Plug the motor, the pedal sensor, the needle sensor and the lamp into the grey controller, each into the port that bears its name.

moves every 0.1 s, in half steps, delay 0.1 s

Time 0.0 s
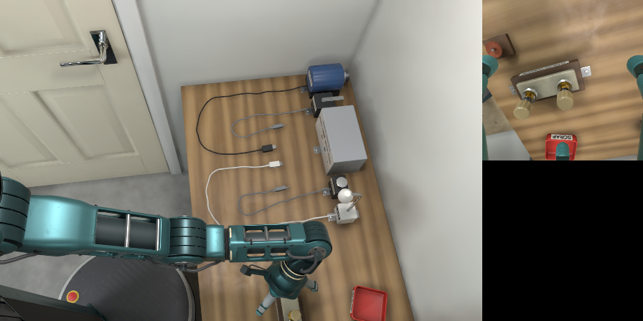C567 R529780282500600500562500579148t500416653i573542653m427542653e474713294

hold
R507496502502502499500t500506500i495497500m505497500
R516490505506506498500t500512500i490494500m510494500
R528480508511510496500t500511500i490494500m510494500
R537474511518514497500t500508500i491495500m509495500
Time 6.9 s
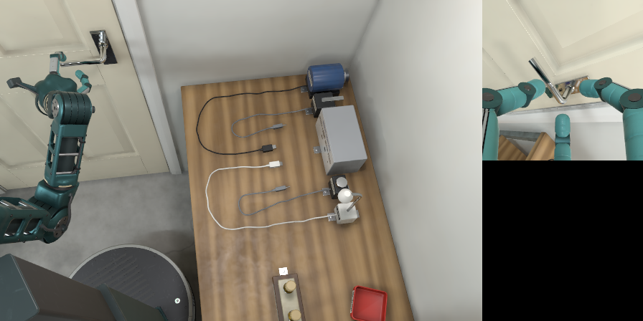C567 R391733405486544589582455535044t500469653i526515652m474515652e393741312

B500500512
R502498499500502500500 B500500503
B502500494
B505500485
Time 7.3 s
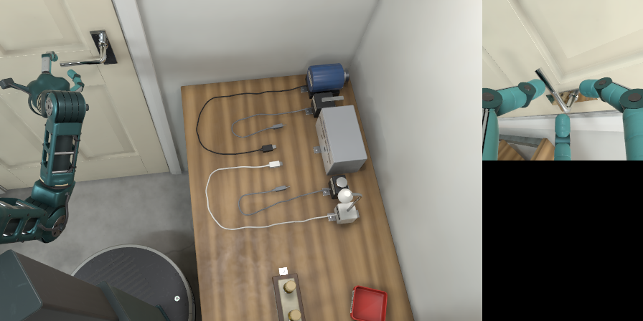C567 R390733405486544589582455535044t500469653i526515652m474515652e393741312

B508500477
R499502503 B511500468
R501502502 B514499460
B516499452
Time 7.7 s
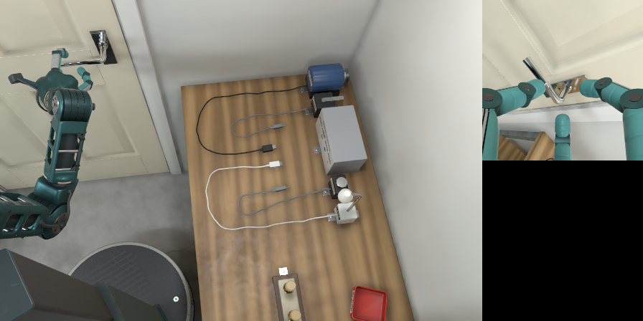C567 R398733408493544590585455528044t500469653i526515652m474515652e393741316

B519499446
B521499440
R501500502 B523499434
B525498428
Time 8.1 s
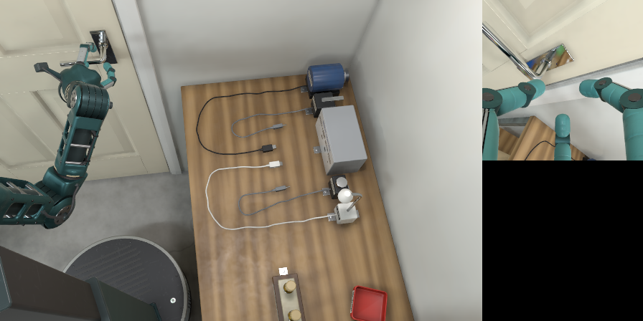C567 R416733413508544590588455514044t500469653i526515652m474515652e396741323

R503500501 B527498423
B528498419
B529498417
B530498414
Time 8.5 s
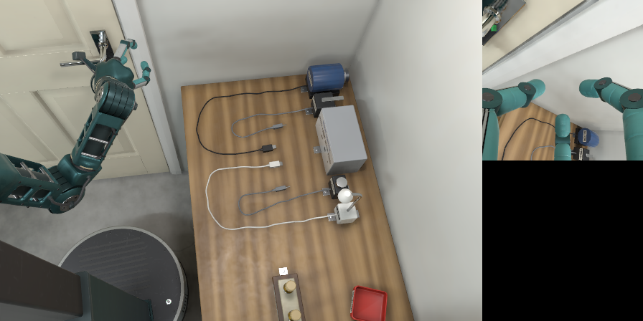C567 R441733415528544585589455494044t500469653i526515652m474515652e401741331

B531497412
B531497411
B531497413
B530497415
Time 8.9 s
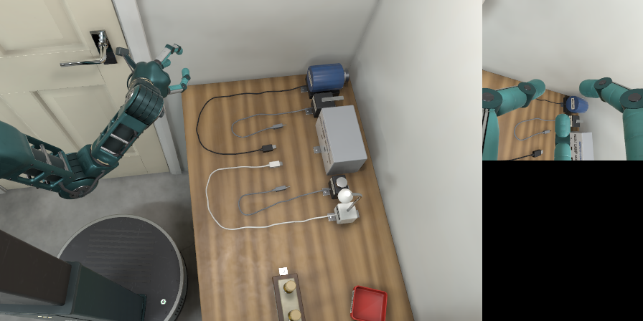C567 R468733410549544576585455472044t500469653i526515652m474515652e409741339

B529497416
B529497419
B528498423
B526498427
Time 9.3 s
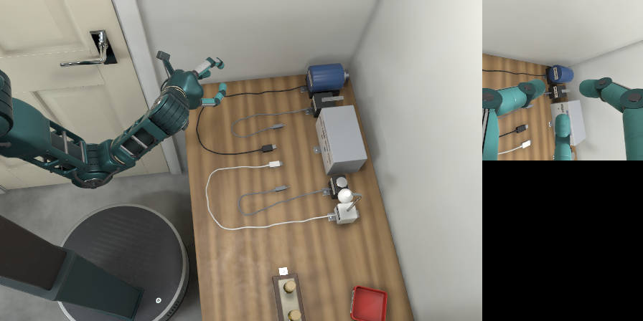C567 R492733400565544562576455453044t500469653i526515652m474515652e417741345

B524498431
B522498435
B520498443
B517499450
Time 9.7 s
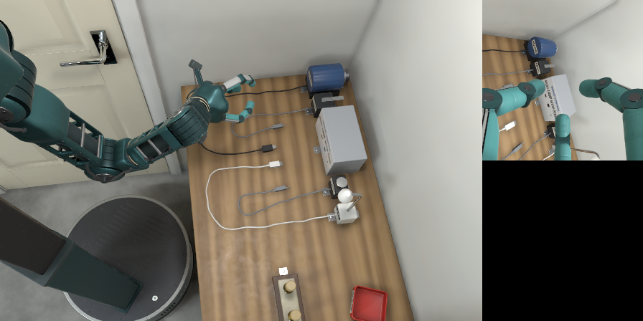C567 R509733388575544549566455439044t500469653i526515652m474515652e425741348

R498500501 B515499458
B512499465
B510499472
B506499480
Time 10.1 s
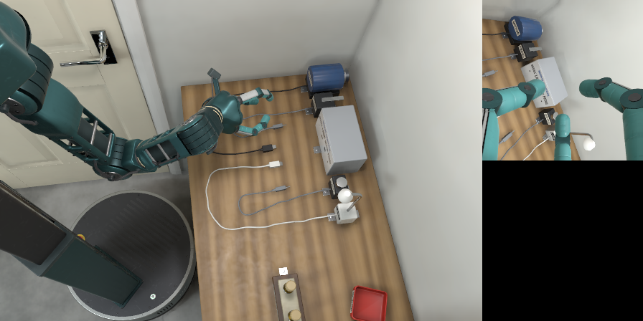C567 R517733380580544541559455433044t500469653i526515652m474515652e429741349

R498500501 B503499489
hold
hold
hold
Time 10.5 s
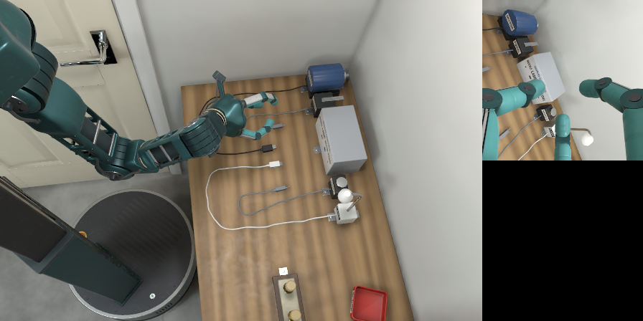C567 R518733379581544540558455432044t500469653i526515652m474515652e430741349

hold
hold
R500502500 B500500500
R500510500e500510500
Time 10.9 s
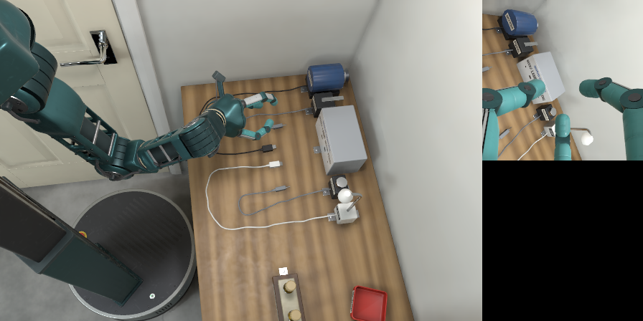C567 R518733379581544540558455432044t500469653i526515652m474515652e430741349

R500522500e500524500
R500534500e502536499
R500544500e500542500
R500552500e494546500
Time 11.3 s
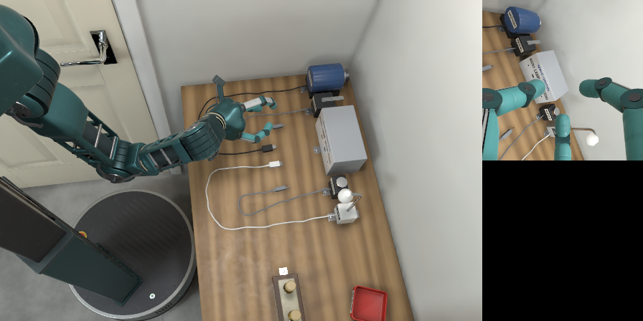C567 R518740379581544540558455432044t500469653i526515652m474515652e430747349

R500552500e494546500
R500550500e496546501
R500546500e500546500
R500546500e500546500
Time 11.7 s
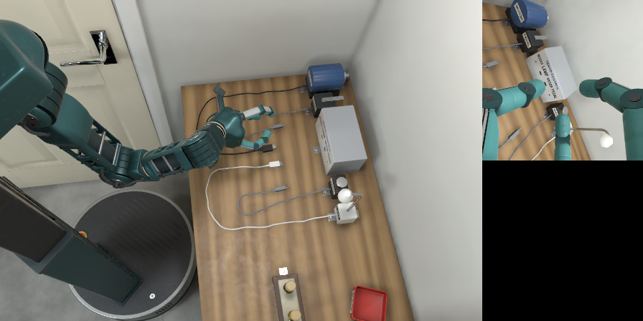C567 R518751379581544540558455432044t500469653i526515652m474515652e429757349

R500544500e500546500
R500544500e500544500
R500542500e502544499
R500542500e502544499
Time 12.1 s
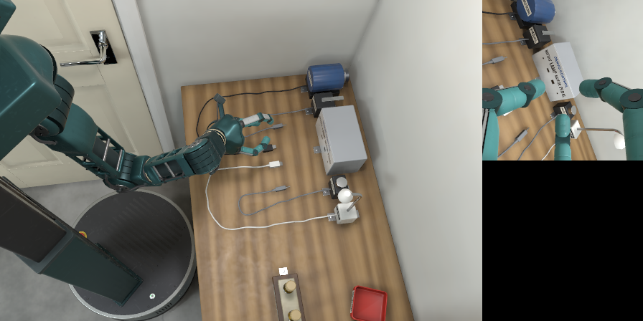C567 R518760379581544540558455432044t500469653i526515652m474515652e429766349

R500542500e502544499
R500546500e498544501
R500544500e500544500
R500544500e500544500
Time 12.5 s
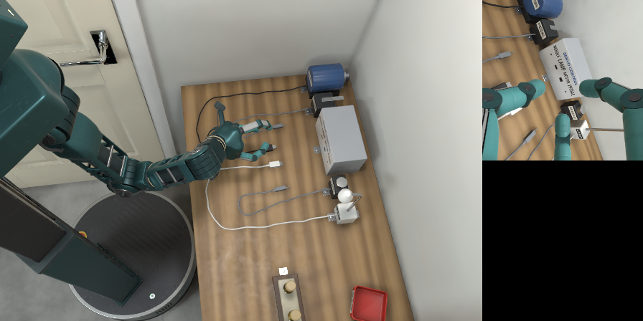C567 R518769379581544540558455432044t500469653i526515652m474515652e429775349

R500540500e502544499
R500542500e500544500
R500542500e502544499
R500536500e504542501
